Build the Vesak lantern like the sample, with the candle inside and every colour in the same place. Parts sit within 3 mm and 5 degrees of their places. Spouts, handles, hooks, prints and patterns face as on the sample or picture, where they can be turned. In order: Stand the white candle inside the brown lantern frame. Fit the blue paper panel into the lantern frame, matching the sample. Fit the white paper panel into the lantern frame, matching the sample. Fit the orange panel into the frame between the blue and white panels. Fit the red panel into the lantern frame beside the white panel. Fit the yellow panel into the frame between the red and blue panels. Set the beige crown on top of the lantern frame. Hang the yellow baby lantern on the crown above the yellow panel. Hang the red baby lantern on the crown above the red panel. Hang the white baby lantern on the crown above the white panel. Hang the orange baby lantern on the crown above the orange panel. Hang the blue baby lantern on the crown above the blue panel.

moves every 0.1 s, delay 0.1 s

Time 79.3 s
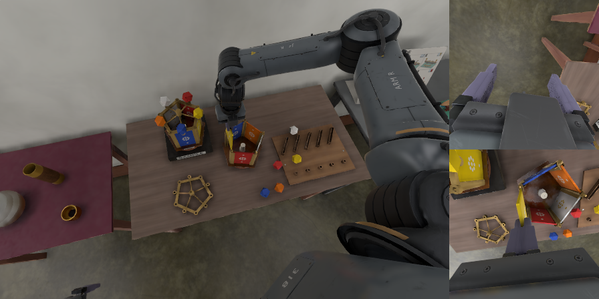C567 R506668344500600501597500524003e573570338 L398692196500600500485500599094e474650154

R501503498
R501504499
R500504500
R500503500
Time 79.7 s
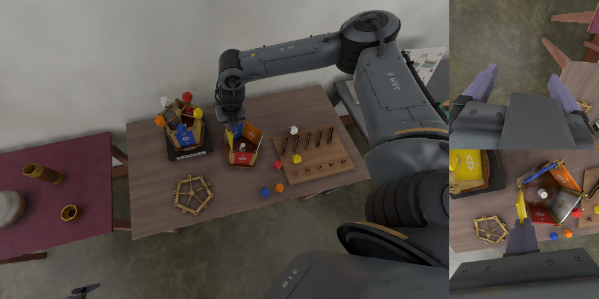C567 R506670344500600501597500524003e573571338 L398692196500600500485500599094e474650154

hold
hold
hold
R500506500
R500515500
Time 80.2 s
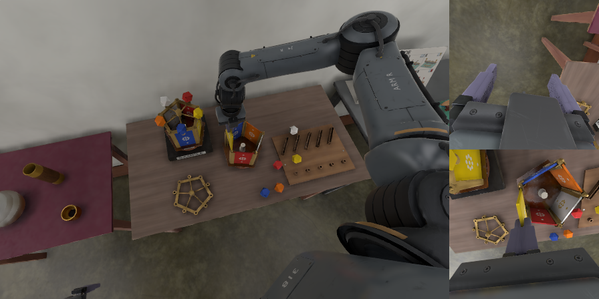C567 R506670344500600501597500524003e573572338 L398692196500600500485500599094e474650154

R500525500
R500533500
R500537500
R500538500500500500500e487515498
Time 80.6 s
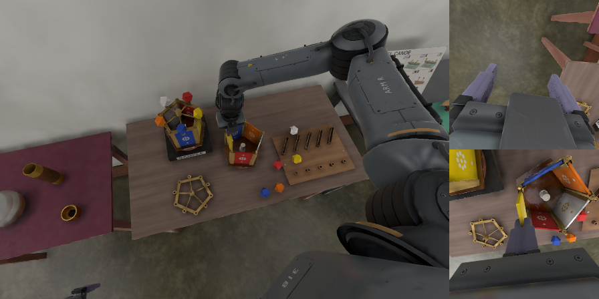C567 R506682344500600501597500524003e570578337 L398692196500600500485500599094e474650154

R500538500
R500536500
R501528500
R500519500
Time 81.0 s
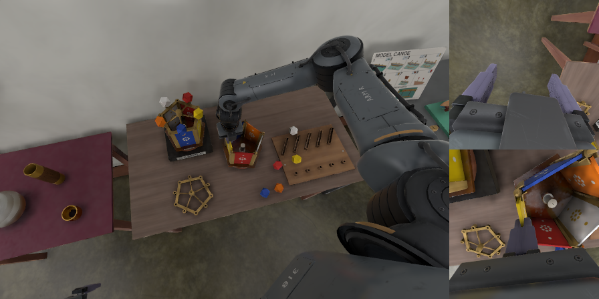C567 R506699344500600501597500524003e565586336 L398693196500600500485500599094e474650154

R500513500
R500509500
R500504500
R500501500
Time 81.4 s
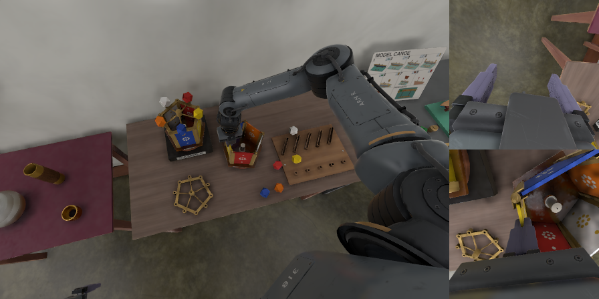C567 R506704344500600501597500524003e563588335 L398693196500600500485500599094e474650154

hold
hold
R500501500500500500523
hold
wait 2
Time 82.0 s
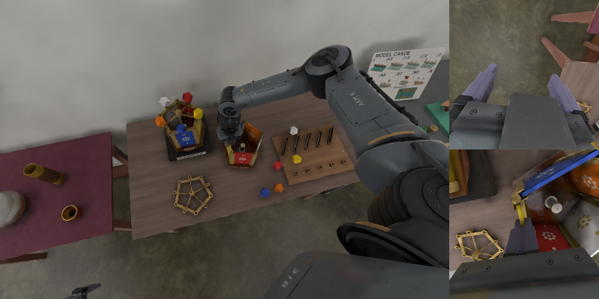C567 R506704344500600500597500524003e563588335 L398693196500600500485500599094e474650154

hold
hold
hold
hold
hold
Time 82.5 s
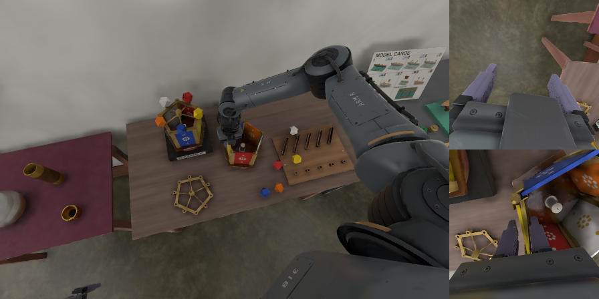C567 R506705344500600500597500524026e563588335 L398693196500600500485500599094e474650154

hold
R500496500
R500491500
R500480500
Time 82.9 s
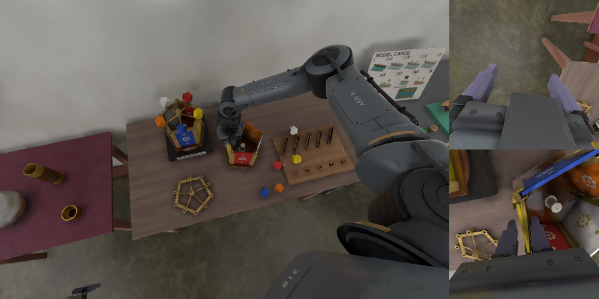C567 R506703344500600501597500524026e564587336 L398693196500600500485500599094e474650154

R500467499
R493466492500499500520
R482476480
R473492469500498499500
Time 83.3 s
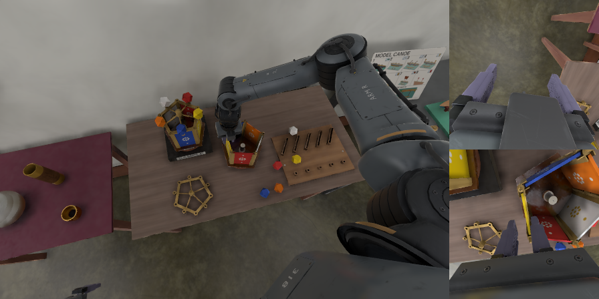C567 R502690340500600501597500525030e565582337 L398693196500600500485500599094e474650154

R470507464500498499500e468506497
R469516463500498500500
R469518464500498500500
R469518464500498500500
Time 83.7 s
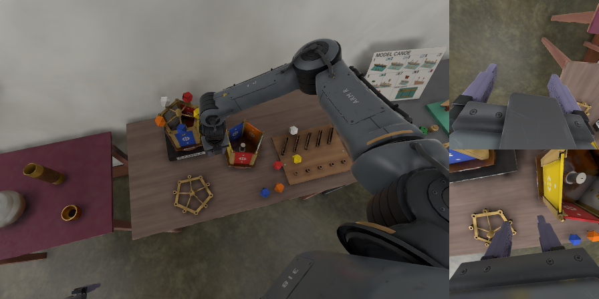C567 R489695324500600501596499528046e550586334 L398693196500600500485500599094e474650154

R468518464500498500500
R469518463499498500500
R469517463500498500500
R469518464500498501500
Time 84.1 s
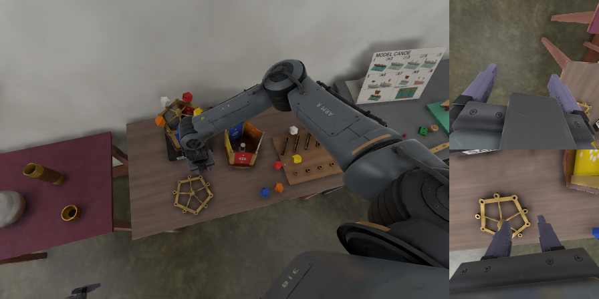C567 R475703308501600501595499531046e534594327 L398693196500600500485500599094e474650154

R469521465500498501500e465515475
R474526471500498500500
R481532479
R490531487500499500500
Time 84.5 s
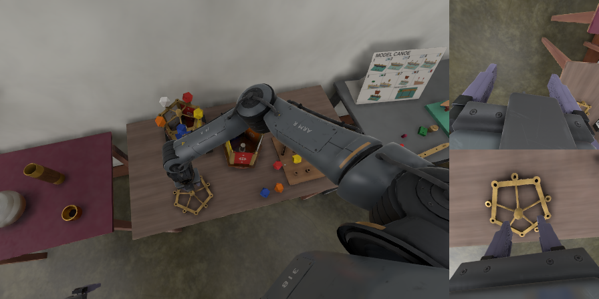C567 R464715295501600500594499533046e521603315 L398693196499600500485500599094e474650154

R496523495
R499513500
hold
R500500500
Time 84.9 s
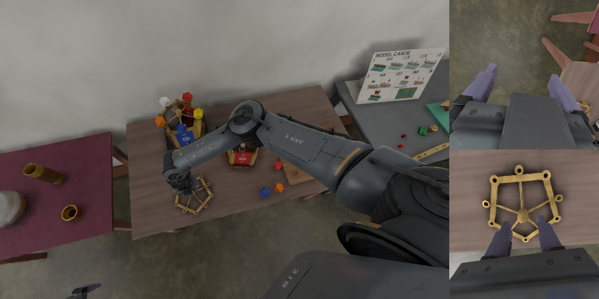C567 R463721293500600500594500534046e519607311 L398693196500600500485500599094e474650154

hold
hold
R499506499
R498513498
R499518498
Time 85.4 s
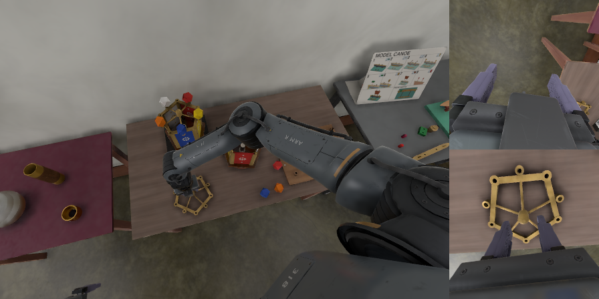C567 R462724293500600500594500534046e518608309 L398693196500600500485500599094e474650154

R500520499
R500518500
R500515500
R499508500
